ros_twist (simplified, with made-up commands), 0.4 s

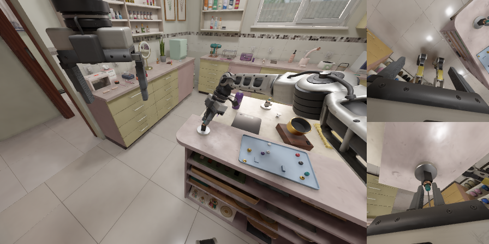R 586 -173 811, -6 38 -92, -99 -16 0, 22. L 389 110 1065, 0 0 -100, 0 -100 0, 110. Base. Camera 125 -9 1193, 77 -8 -64, -11 -99 0

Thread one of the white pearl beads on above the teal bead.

right_twist: {linear: {x: -0.004, y: -0.066, z: 0.006}, angular: {x: -0.02, y: 0.00, z: -0.02}}
right_gripper: {position: 0.022}
left_twist: {linear: {x: 0.000, y: 0.000, z: 0.000}, angular: {x: 0.00, y: 0.00, z: 0.00}}
left_gripper: {position: 0.110}
cmd_vel: {linear: {x: 0.000, y: 0.000}, angular: {z: 0.000}}
